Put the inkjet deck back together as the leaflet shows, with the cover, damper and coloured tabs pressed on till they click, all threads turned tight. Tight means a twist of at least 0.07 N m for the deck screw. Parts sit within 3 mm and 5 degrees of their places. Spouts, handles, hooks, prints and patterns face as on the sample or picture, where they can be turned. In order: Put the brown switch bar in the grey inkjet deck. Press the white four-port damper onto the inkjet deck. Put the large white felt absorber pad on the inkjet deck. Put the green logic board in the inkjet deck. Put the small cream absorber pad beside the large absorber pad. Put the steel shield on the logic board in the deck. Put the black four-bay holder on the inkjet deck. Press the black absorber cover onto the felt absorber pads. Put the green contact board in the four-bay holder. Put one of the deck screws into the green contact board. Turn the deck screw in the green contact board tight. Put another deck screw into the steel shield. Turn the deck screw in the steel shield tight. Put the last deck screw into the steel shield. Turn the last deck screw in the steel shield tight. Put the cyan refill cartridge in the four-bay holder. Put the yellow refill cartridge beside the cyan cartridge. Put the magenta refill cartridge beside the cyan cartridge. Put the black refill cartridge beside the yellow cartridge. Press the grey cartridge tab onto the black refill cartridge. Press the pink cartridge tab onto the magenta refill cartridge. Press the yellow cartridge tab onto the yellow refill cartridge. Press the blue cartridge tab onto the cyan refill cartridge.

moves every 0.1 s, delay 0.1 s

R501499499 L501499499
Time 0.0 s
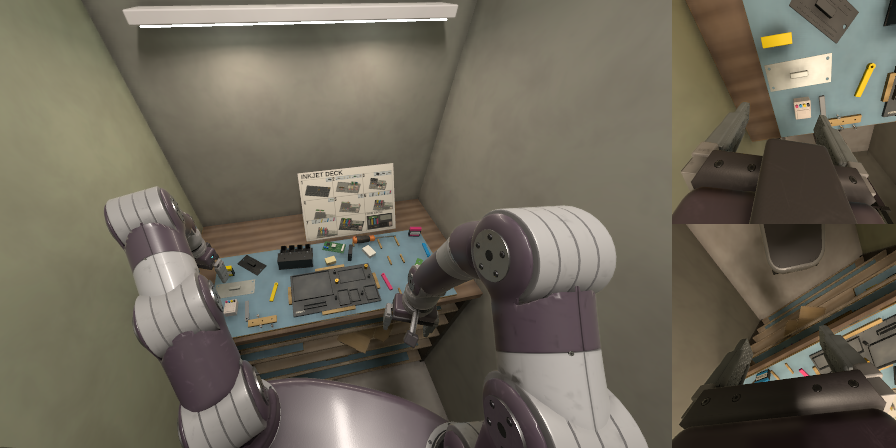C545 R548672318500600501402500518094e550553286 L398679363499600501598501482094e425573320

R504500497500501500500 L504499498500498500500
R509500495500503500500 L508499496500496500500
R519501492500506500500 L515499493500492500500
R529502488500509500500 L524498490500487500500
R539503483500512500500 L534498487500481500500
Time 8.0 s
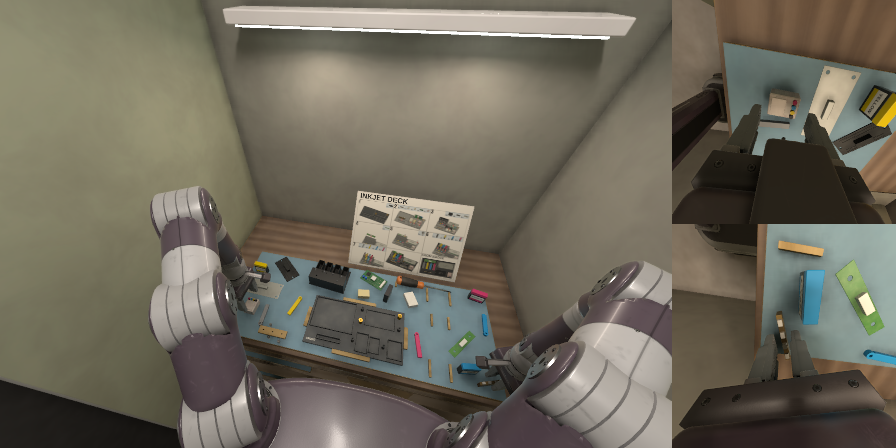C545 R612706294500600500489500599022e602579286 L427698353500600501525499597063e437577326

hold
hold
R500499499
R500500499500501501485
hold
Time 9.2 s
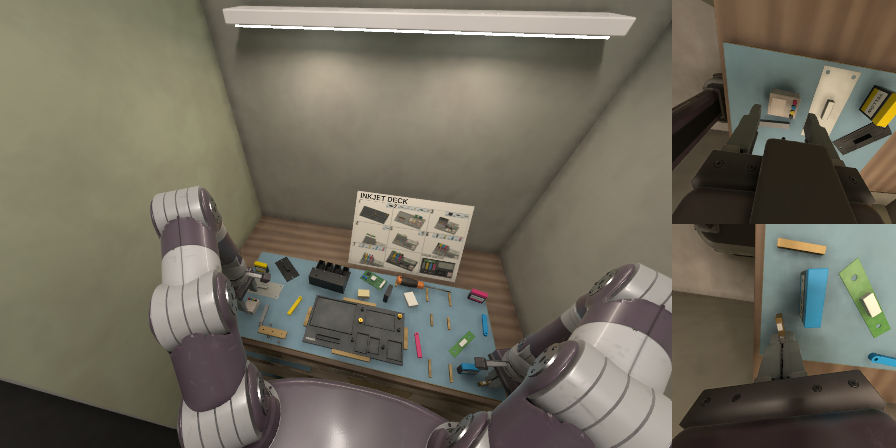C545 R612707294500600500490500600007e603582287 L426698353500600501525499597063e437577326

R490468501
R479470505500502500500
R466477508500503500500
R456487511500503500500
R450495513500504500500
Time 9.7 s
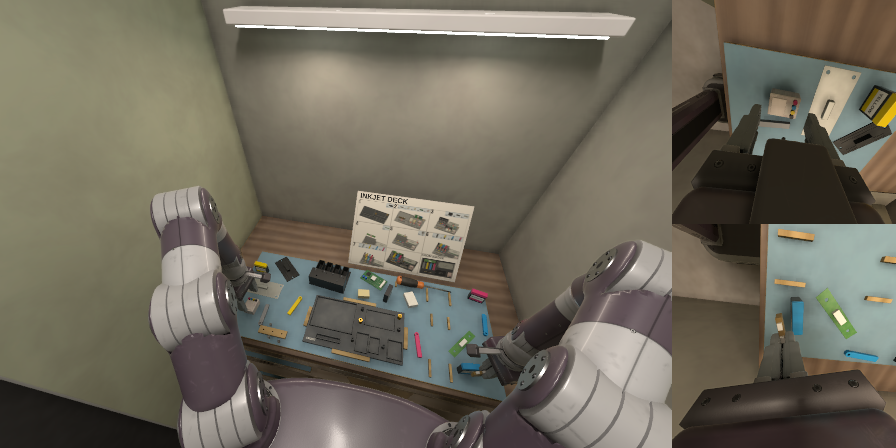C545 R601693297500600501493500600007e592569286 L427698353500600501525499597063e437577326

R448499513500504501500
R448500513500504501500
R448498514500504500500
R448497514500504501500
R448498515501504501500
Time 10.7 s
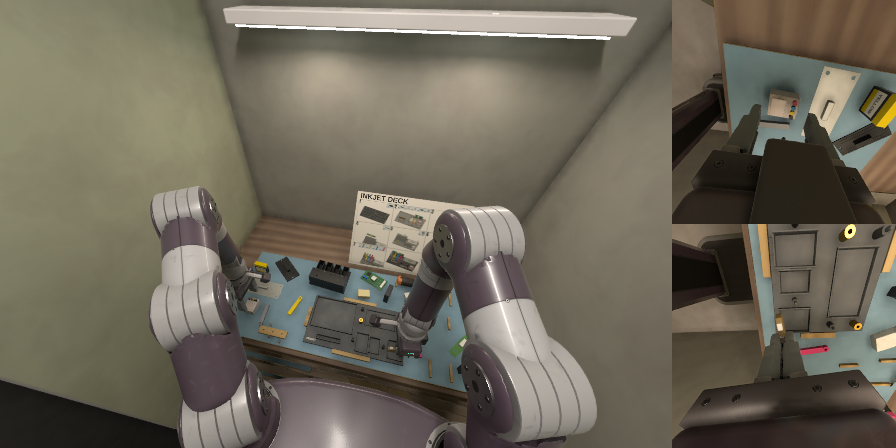C545 R544693312500600500508500600007e548567302 L427698353500600501525499597063e437577326

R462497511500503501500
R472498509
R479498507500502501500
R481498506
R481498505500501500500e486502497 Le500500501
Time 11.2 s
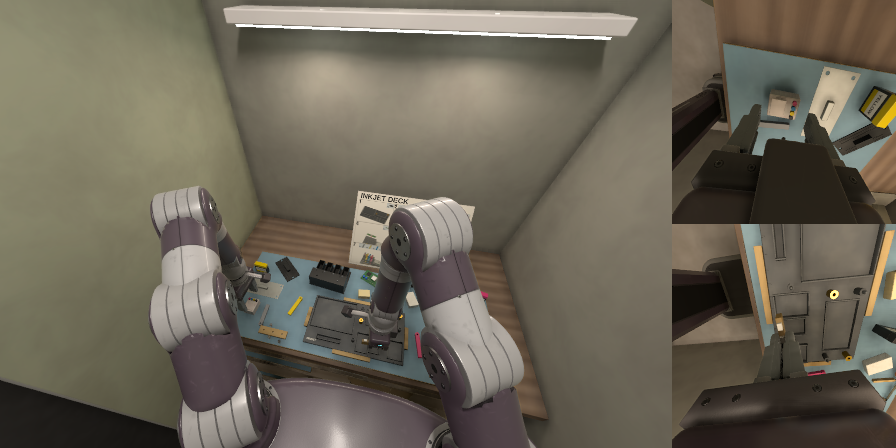C545 R528693316499600501513499599007e533567305 L427698353500600501525499597063e437577326

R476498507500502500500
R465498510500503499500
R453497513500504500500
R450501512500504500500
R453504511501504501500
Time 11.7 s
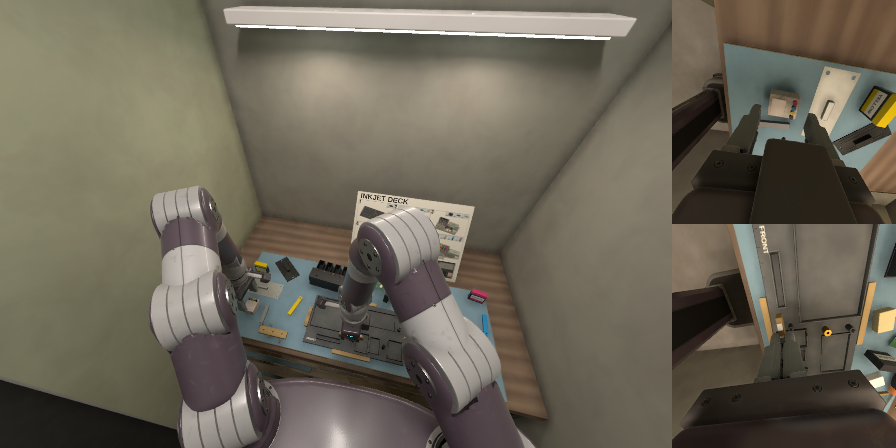C545 R509693322500600500518500598007e522569303 L427698353500600501525499597063e437577326

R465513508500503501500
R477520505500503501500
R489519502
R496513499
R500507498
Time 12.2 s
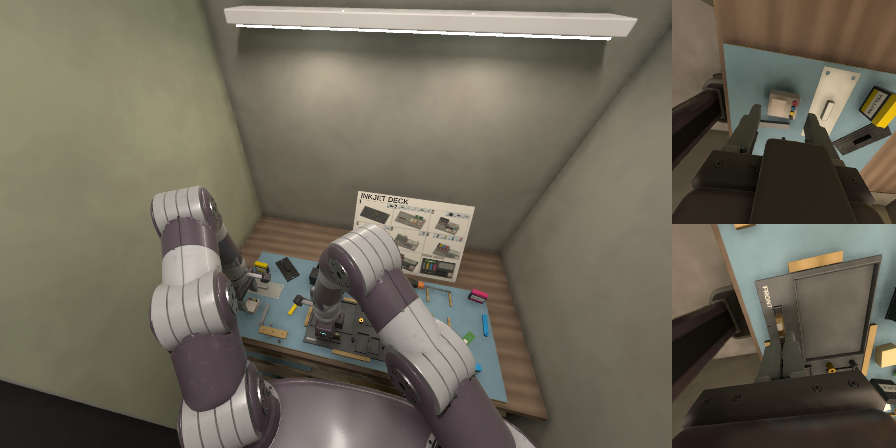C545 R495700325500600500522500598007e512578303 L427698353500600501525499597063e438577326

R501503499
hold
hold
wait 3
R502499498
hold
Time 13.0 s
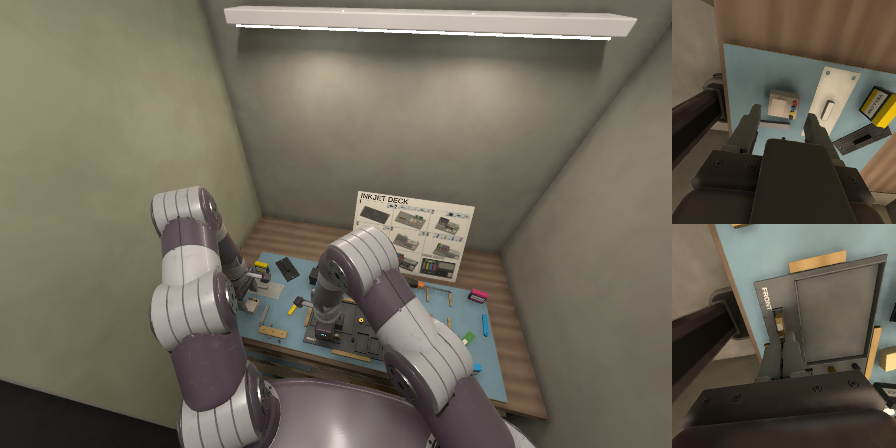C545 R495702325499600501522500597007e511580304 L427698353500600501525499597063e437577326

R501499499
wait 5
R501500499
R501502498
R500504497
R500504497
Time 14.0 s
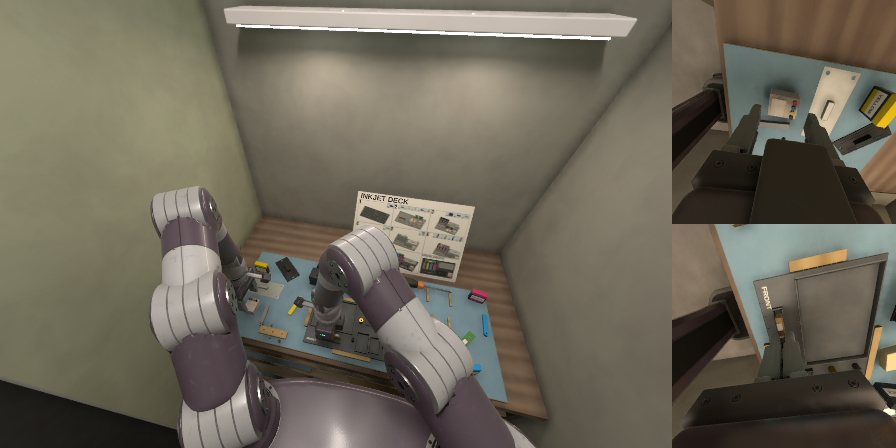C545 R495702325499600501522500597007e511580304 L427698353500600501525499597063e437577326

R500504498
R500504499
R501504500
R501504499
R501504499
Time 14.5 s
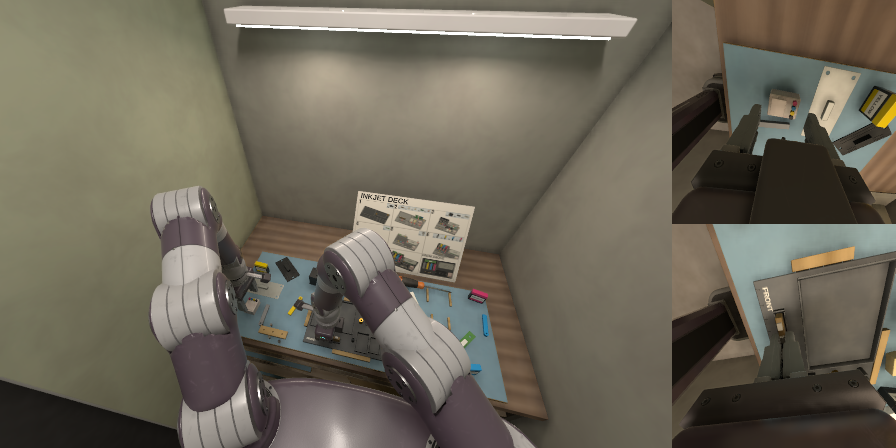C545 R495705325499600501522500597007e510583305 L427698353500600501525499597063e437577326

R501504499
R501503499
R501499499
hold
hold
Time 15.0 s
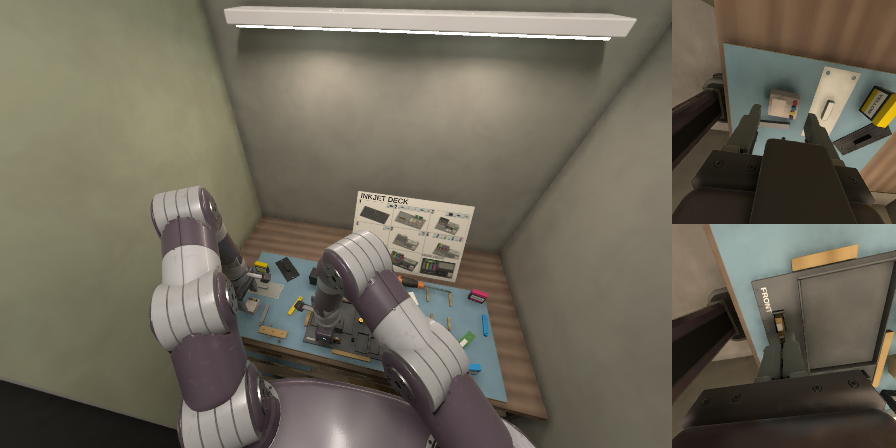C545 R495707325499600501522500597007e510584305 L427698353500600501525499597063e437577326

hold
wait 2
R500499499500500500510 L501500499
L501504499
L501509498
L501516498
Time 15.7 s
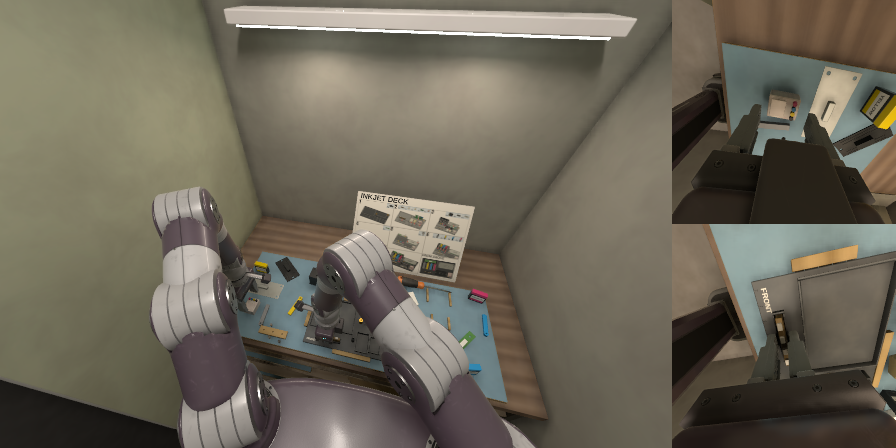C545 R494707325499600500522500597017e510584305 L427700353500600501525500597063e437578326

L501520499
L501518499500501500500
L501511499
L501505499
hold
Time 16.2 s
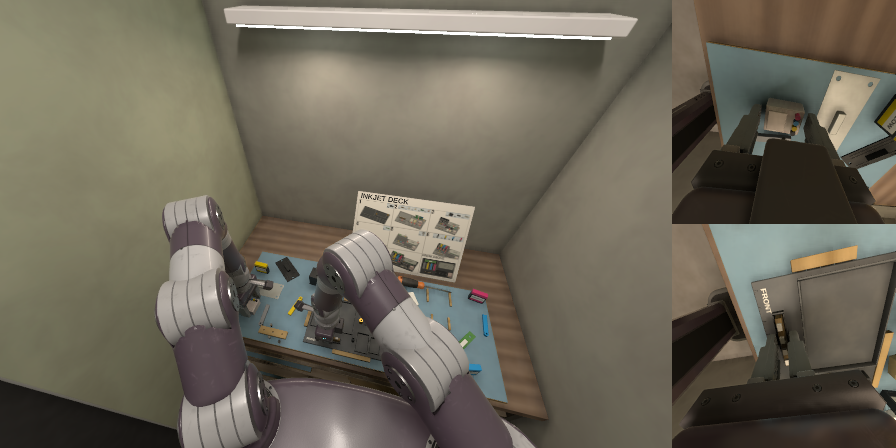C545 R495707325499600500522500597017e510584305 L427709352500600500526500597063e436585330

hold
L500498499501500500460
L500498499501500500460
L501499498500500501460
L501499498500500501490
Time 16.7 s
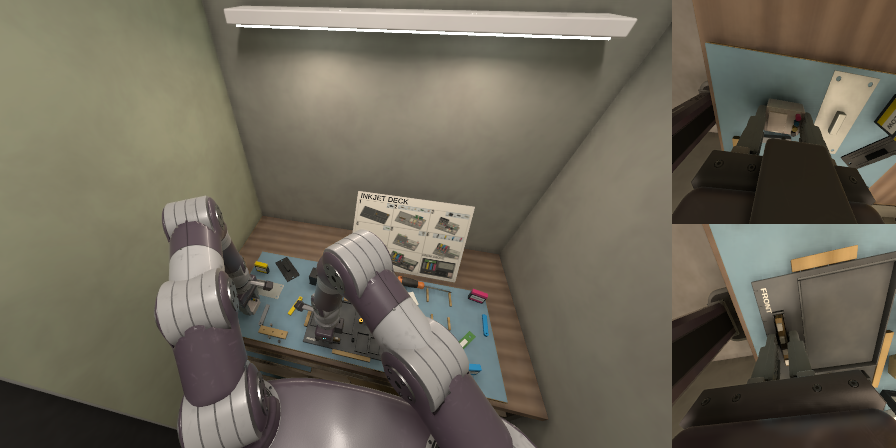C545 R494707325499600500522500597017e510584305 L427708352500600501526499597048e436585330

L501499499500500500490
L501499499500500500490
L500499499500500500500
hold
hold
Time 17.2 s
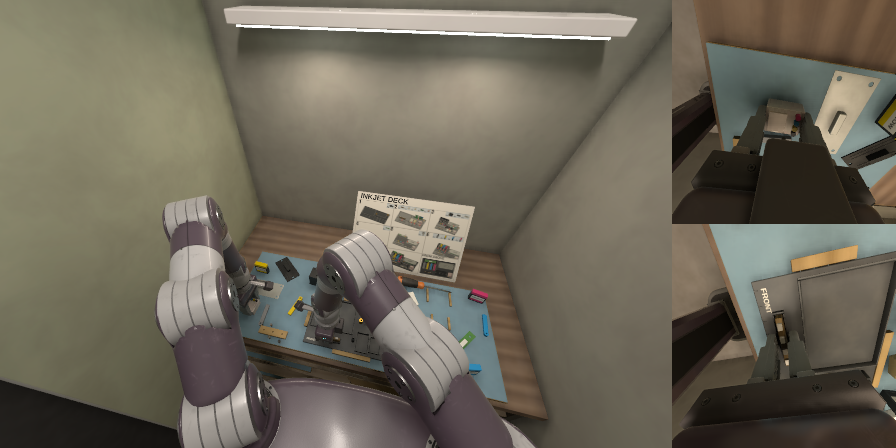C545 R494707325499600500522500597017e510584305 L427709352500600501526499597048e436585330

L501499499
hold
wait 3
L502499499
hold
hold
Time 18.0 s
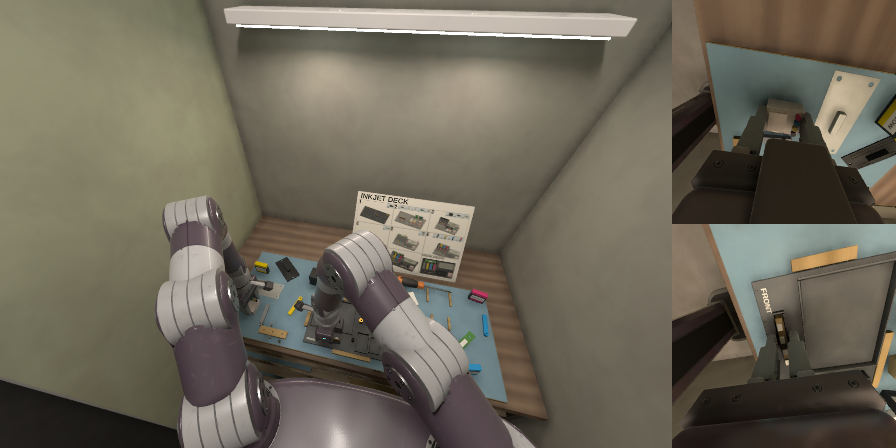C545 R495707325499600500522500597017e510584305 L427708352500600501526499597048e436585330

hold
R501494498 L501493499
R502487498500499500540 L501486499
R507478499500499500540 L504477498500502500500
R515473499500499500540 L508471497500506500500
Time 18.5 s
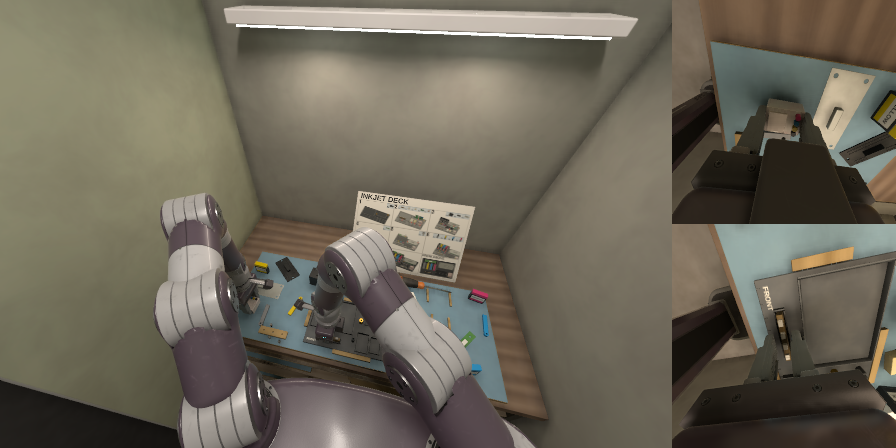C545 R495703324499600500521500598038e510582304 L428705352499600501526499597048e437583329

R529478499500497500513 L517475494500512500500
R542488499500495500500 L525485491500518500500
R550496500500495500500 L533494489499524500500
R554498500500495500500 L539497488499529500500
R555499500500494500500 L542499487500530500500
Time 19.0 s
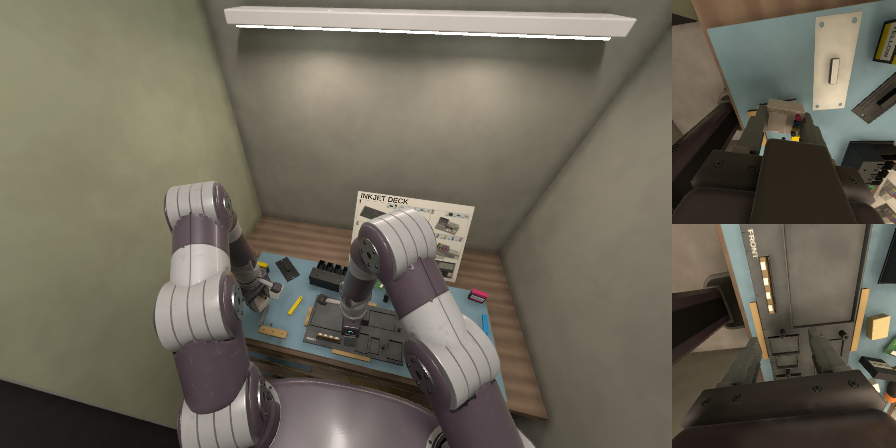C545 R514695325499600501515499599066e523572305 L440696349499600501555500583048e445573325

R556500499500494499500 L543499486500531499500
R555500499500494499500 L543499486500531499500
R555500499500494499500 L543499486500531499500
R556499499500494500500 L543499486500531499500
R556500499500495500500 L543499486500532500500
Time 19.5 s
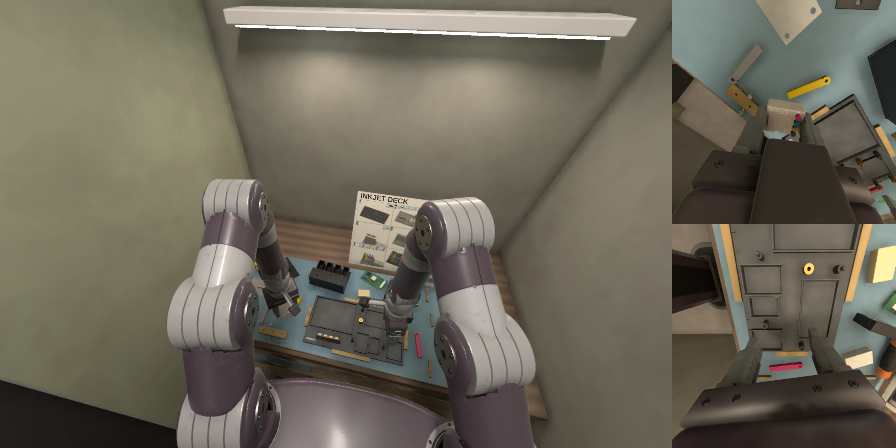C545 R544695325499600500503500600066e544570310 L463696342500600501592500539048e461571325

R556500499500495499500 L543499486500532500500
R556501499500494499500 L543499486500532500500
R555501499500494500500 L542500486499531499500
R555500499500494499500 L543500486499531499500
R555500499501494499500 L543500486500531499500
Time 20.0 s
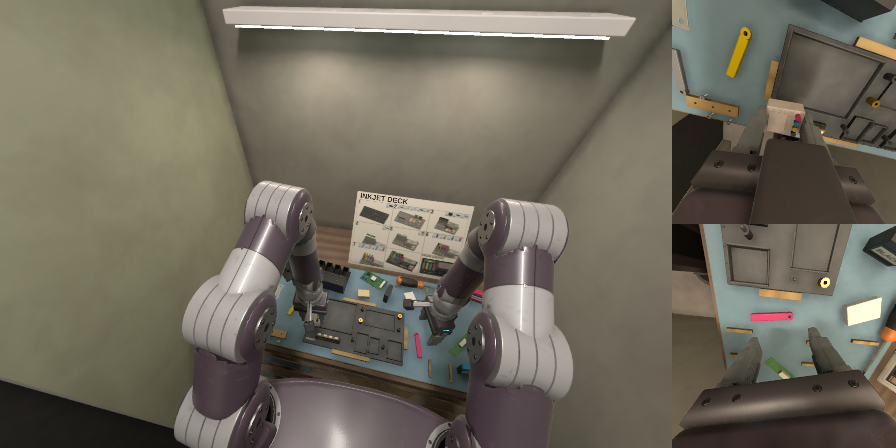C545 R574695326499600500493500600066e568570309 L485696335500600501598500480048e479570321

R554500500501495499500 L542499487500531499500
R550499500500495499500 L542499486500532500500
R542499500500495499500 L542500487500531500500
R530500500 L542500486499531499500
R518500500500498499500 L542500486499532499500
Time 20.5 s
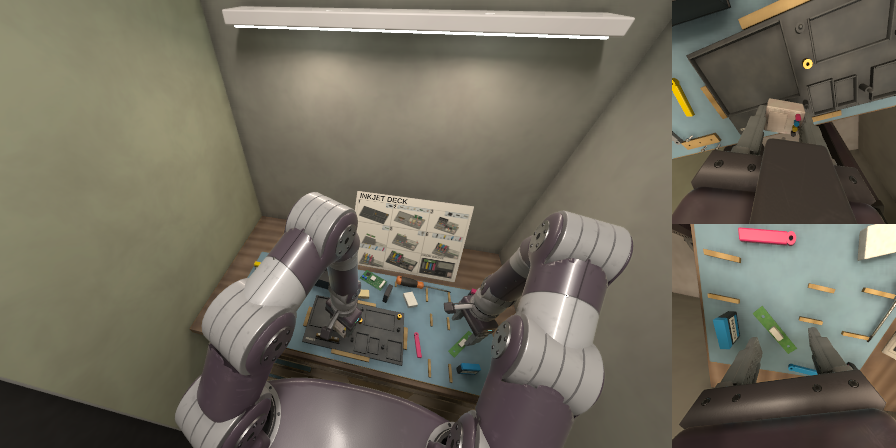C545 R599695326499600501483499599066e586573304 L508696328500600501571501429048e495571313

R508499500 L542499487500532499500
L542499487500531499500
L542499487500531499500
L542500486499531499500
R499499499 L540500487499530499500
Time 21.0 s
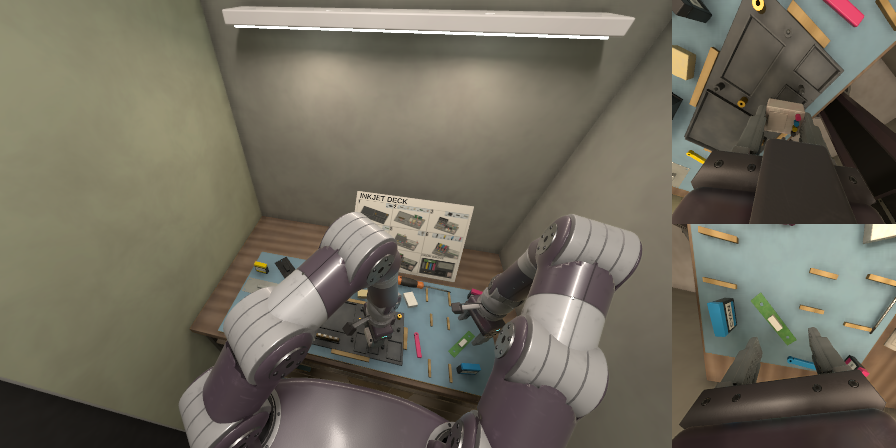C545 R603695326500600501482499598066e588573303 L531696321500600501519501402048e508574304

L536500489500527499500
L528505491500521499500
L520509493500516499500
L511512496500509499500
L504511498
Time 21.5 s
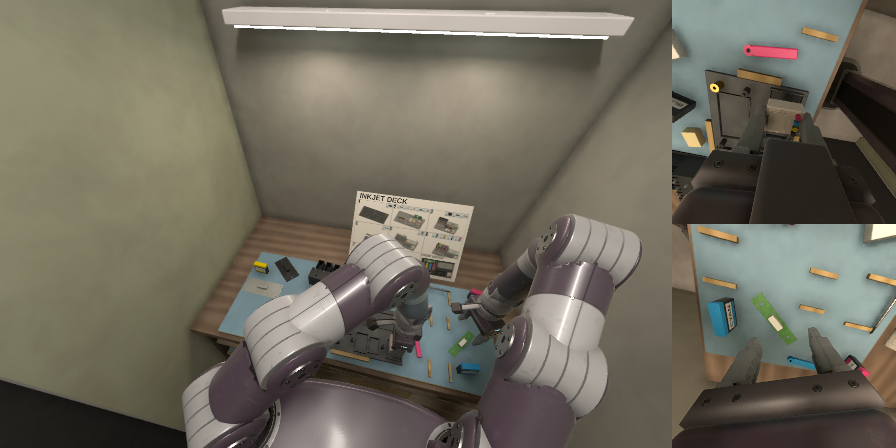C545 R603695326500600501482499598066e588573303 L547699316500600501479501402048e517580299

L500508499500501500500
hold
hold
hold
L499500500
hold
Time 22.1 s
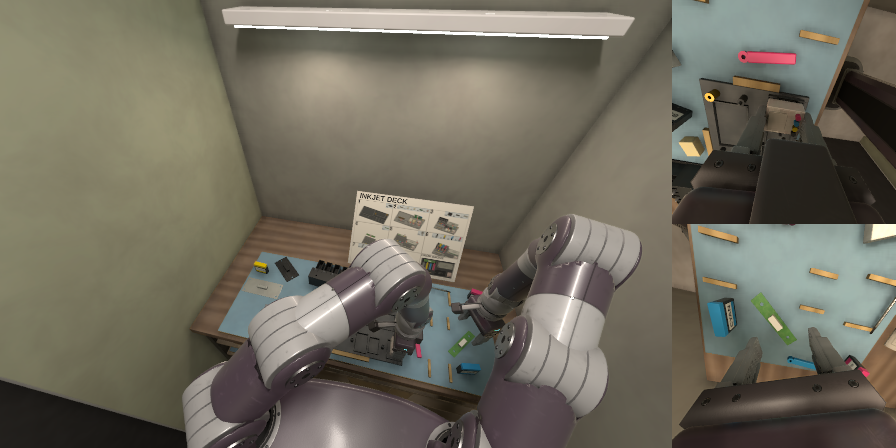C545 R603695326500600501482499598066e588573303 L547702316500600500477500403048e519583299

R497499500
hold
hold
hold
hold
L499499499
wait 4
L497499499
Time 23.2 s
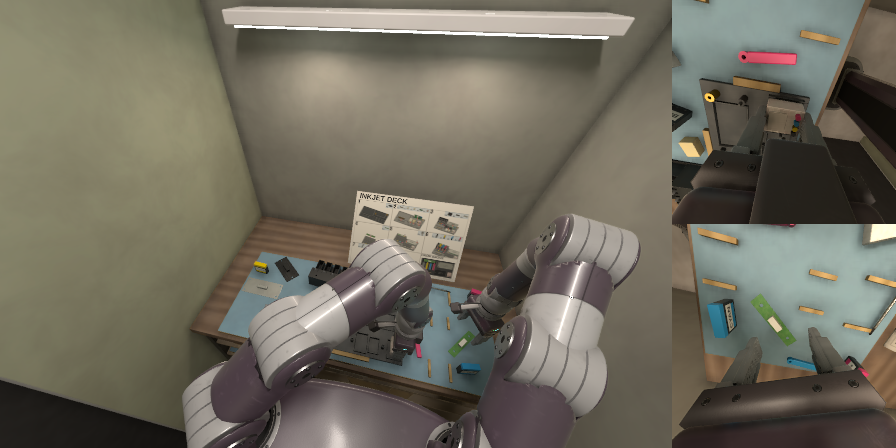C545 R602695326500600501482499598066e588573303 L547702316500600500477500403048e519583299

hold
hold
hold
L497501499
L495503499
L495503499
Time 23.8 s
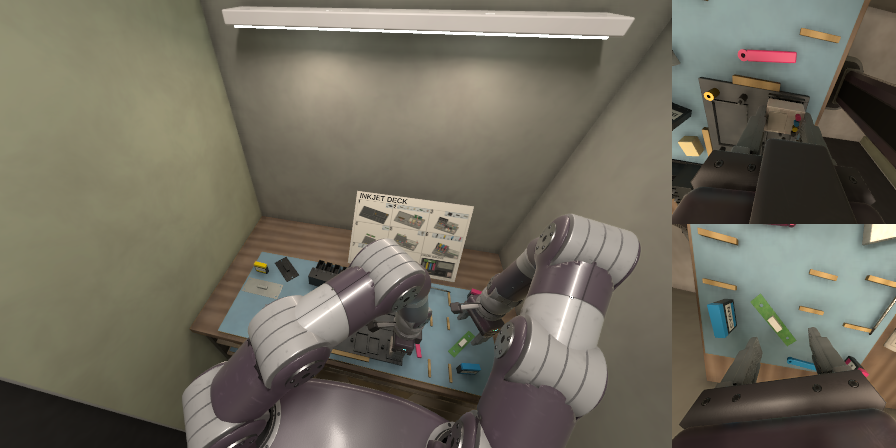C545 R602695326500600501482499598066e588573303 L547702316500600500477500403048e519583300

hold
L498500499
hold
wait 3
L499501500
L499503500
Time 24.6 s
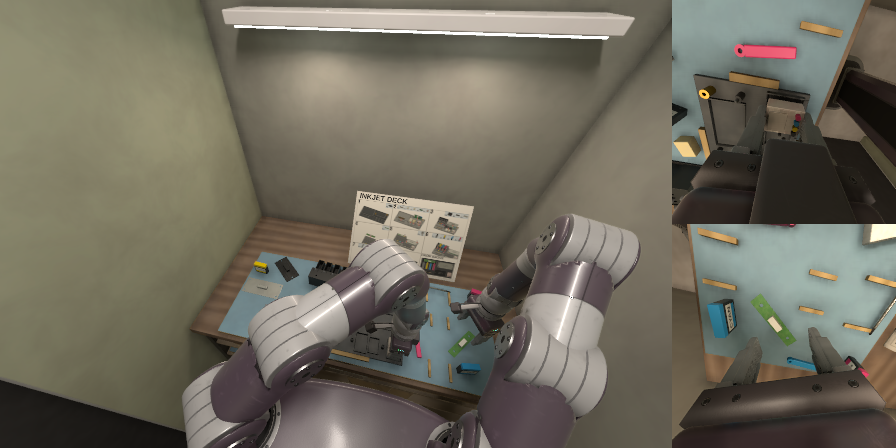C545 R602695326500600501482499598066e588573303 L546704316500600500477500403048e519584300

L499504499
L499503499
L498503499
L498504499
L498504499
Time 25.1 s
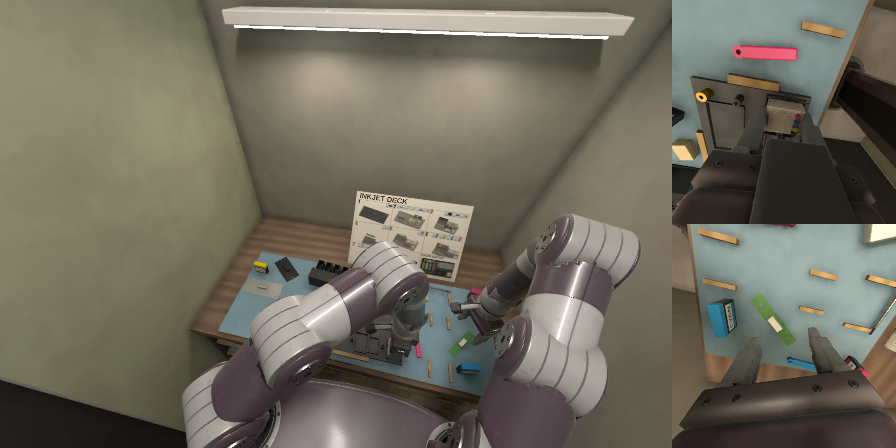C545 R602695326500600501482499598066e588573303 L546706316500600500477500403048e519585300

L498503499
L498499499
hold
hold
hold
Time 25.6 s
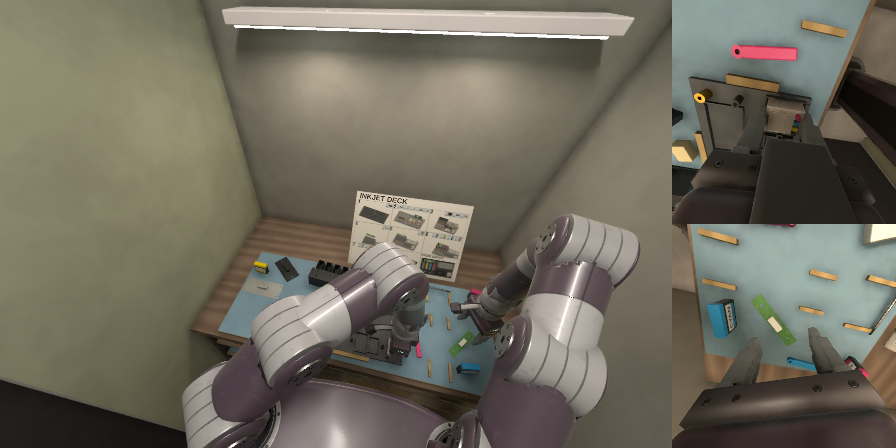C545 R602696326500600501482499598066e588573303 L546706316500600500477501403048e520586300

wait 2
L498500500
L498503500500499500500
L498506500
L498509499
L498511499
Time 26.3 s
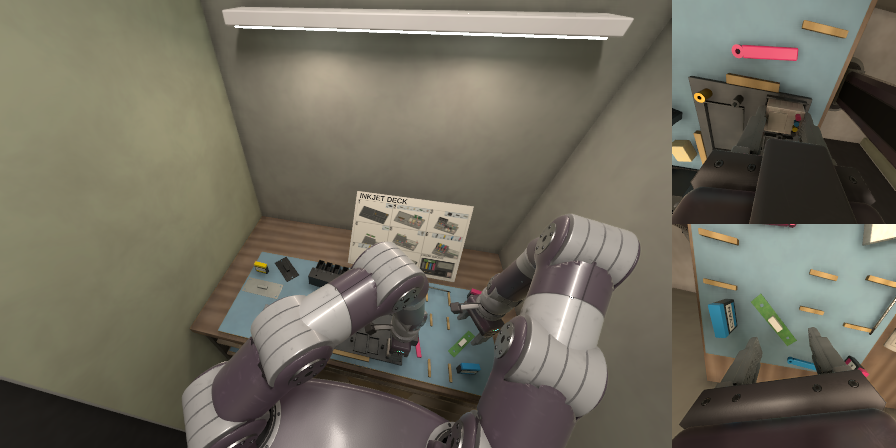C545 R602695326500600501482499598066e588573304 L546706316501600500478501402048e520586301

L498513500
L498514500
hold
hold
L498507500
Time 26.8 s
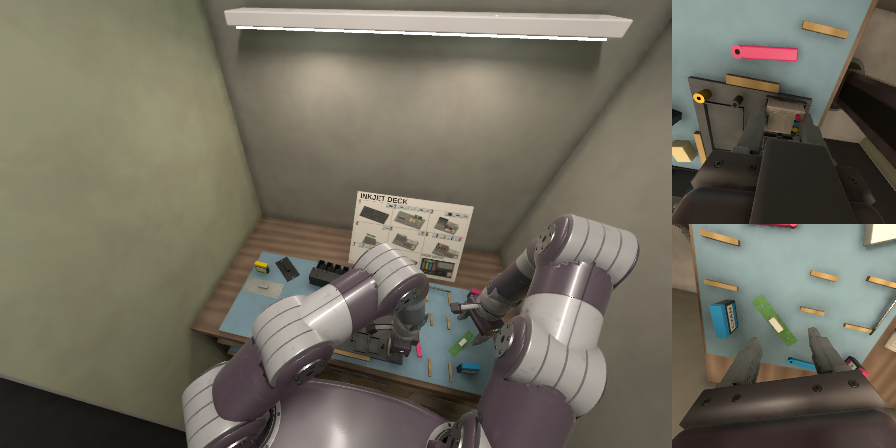C545 R603695327500600501482499598066e589574305 L547707317501600500478501402048e521587302

L498501500500500500510
L498500500
hold
L498498498
L498497498
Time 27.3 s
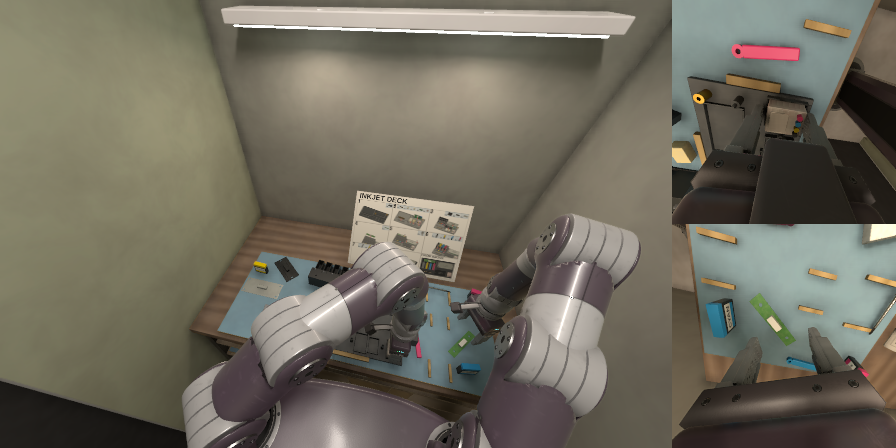C545 R602695326500600501482499598066e588573303 L545707316500600500478500402058e520586300

L499493499
L499488500
L496481501
R498499500 L490478504500500500468
R494499503 L479484509
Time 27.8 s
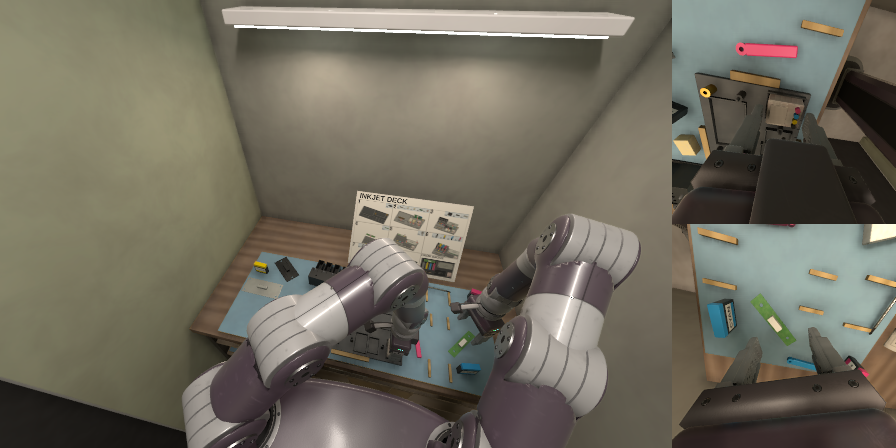C545 R602695326500600501482499598066e588573303 L545702316500600500478500402058e518582300

R489500508 L468493514
R480501517 L458499520
R472501525 L453501523500501500500
R466502532 L451501523
R462502535 L451501523
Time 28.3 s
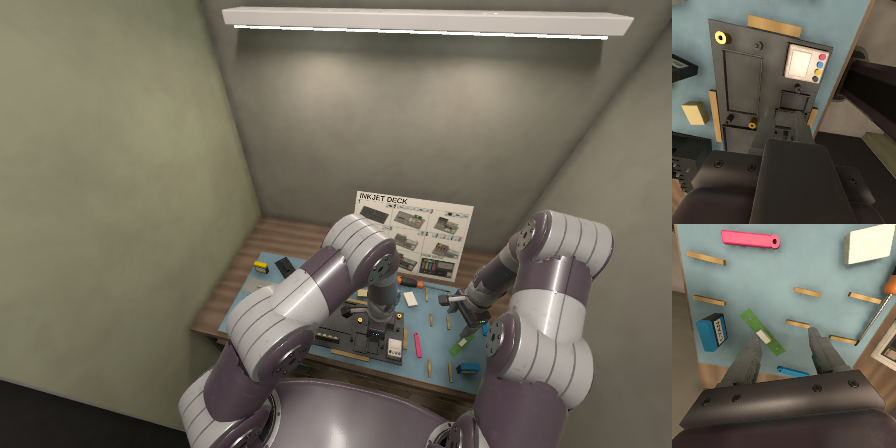C545 R594696333500600500482500598066e582575308 L527698325501600500478500403026e507576308

R460502536 L450501522
R460502536 L450501522
R464502533 L451501523
R469501528 L451501523
R478501520 L451501523
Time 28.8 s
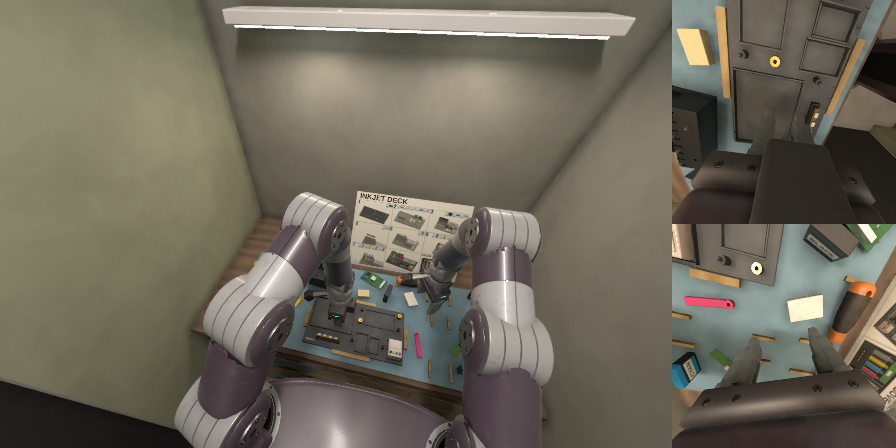C545 R575698352500600500482500598066e567581317 L501699338501600500477500403026e491575319

R486500512 L451501523
R492500506 L451501523501501501500
L452501523
L451501523
R500499499 L451501524
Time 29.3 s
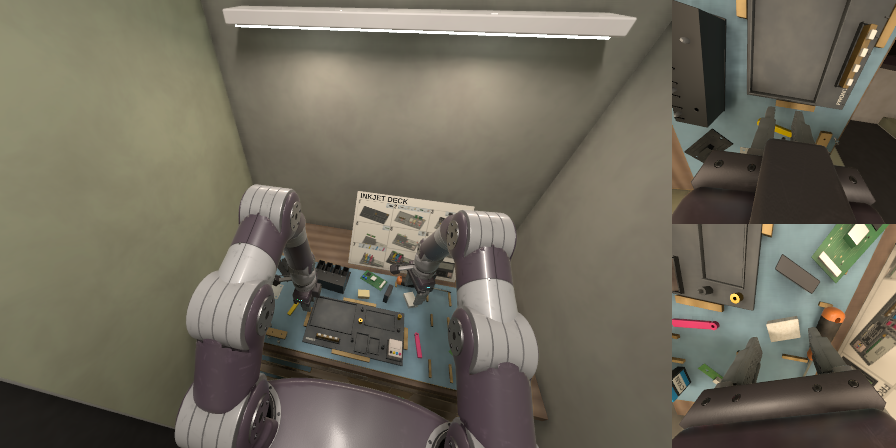C545 R568698359500600501482499598066e563584319 L475700350501600500477500403026e471576327

L451501524
L451501524
L451501524
L452501523
L456501521501501501500
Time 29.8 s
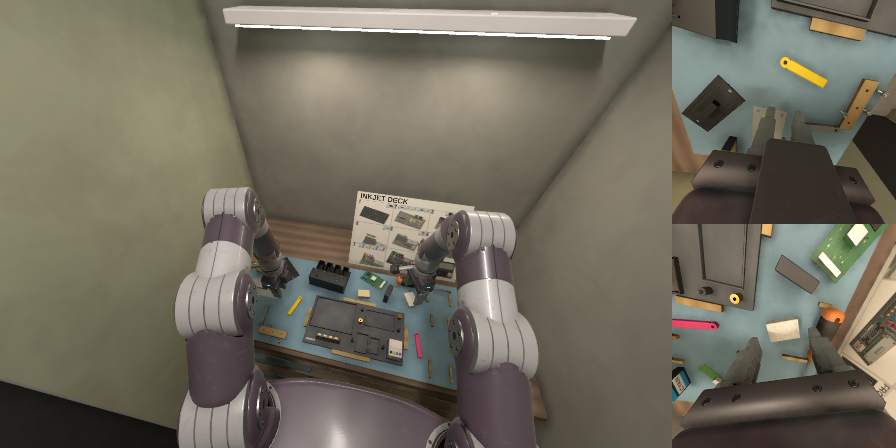C545 R568698359499600501482499598066e563583319 L449701363501600500477500403026e452581331

L462500518
L473500513
L484499508
L493499503
L498499501500500500500
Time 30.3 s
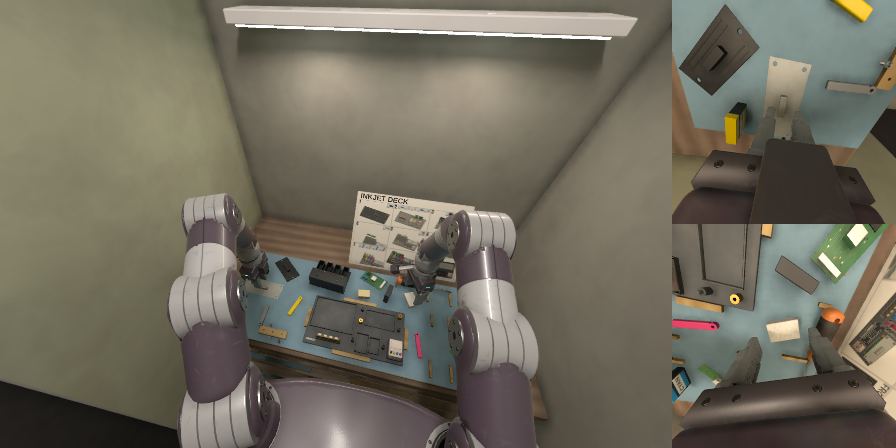C545 R568698359499600501482499598066e563583319 L432701371500600501476501403026e442586333

hold
L501499499
hold
hold
R502499499 L501499499
R502499498 L503499499
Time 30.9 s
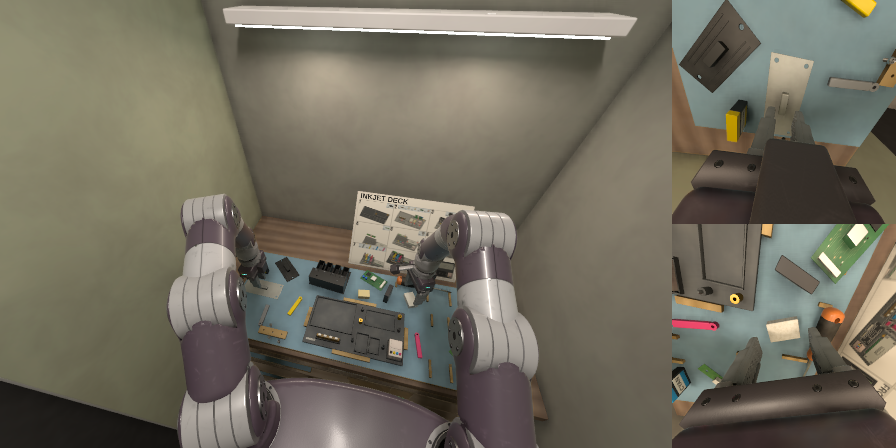C545 R568698359499600501482499598066e563583319 L431701372500600501476501403026e442586333

hold
hold
hold
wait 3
R501504499
R501511499
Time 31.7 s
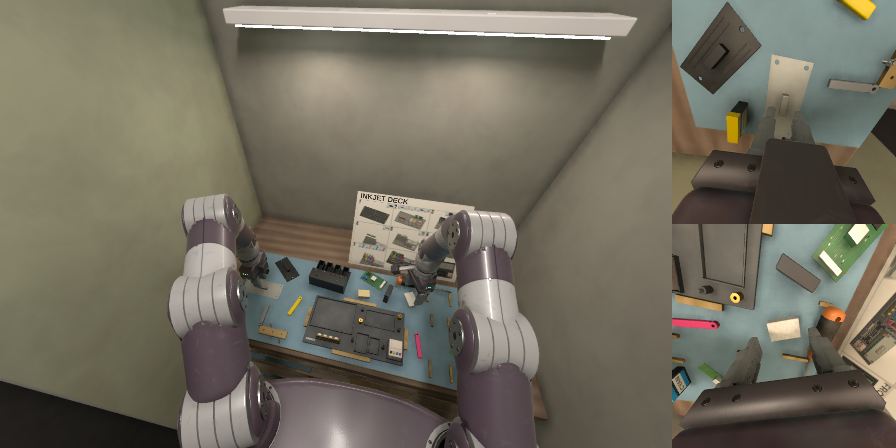C545 R568698359499600501482499598066e563583319 L432701372500600501476501403026e442586333

R501518499
R501522499
R501519500500501499500
R500512499
R500506498500500500500
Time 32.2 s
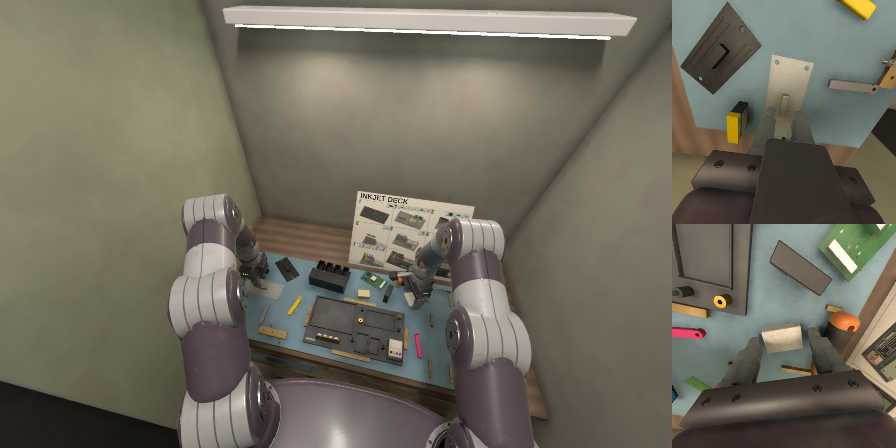C545 R568708359500600500483500599066e563591322 L432701372500600501476501403026e442586333

hold
hold
R500499499500500500483
hold
hold
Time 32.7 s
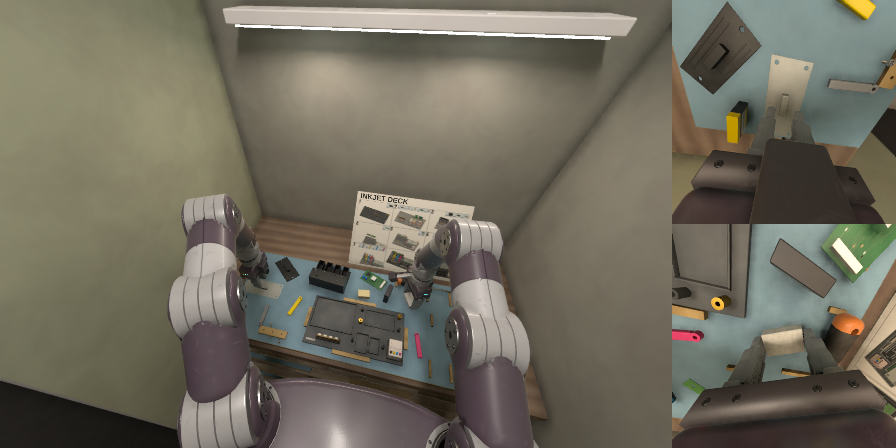C545 R568709359500600500482500598050e563592322 L432701372500600501476501403026e442586333

hold
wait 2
R500493499
R499486498
R494479494501502500500
R487477487500504500500
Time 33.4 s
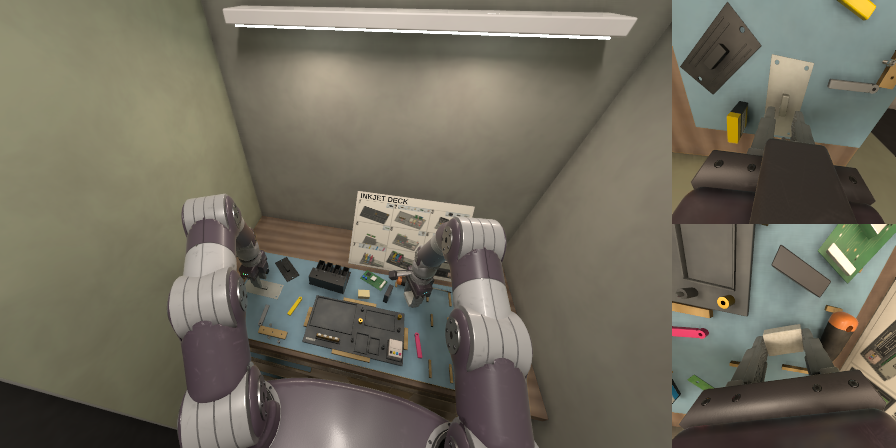C545 R568705358500600500483500599049e563590321 L432701372500600501476501403026e442586333

R475482478500506500500
R464490471500508500500
R459495467500510500500
R457497465499511501500
R456497464499511501500
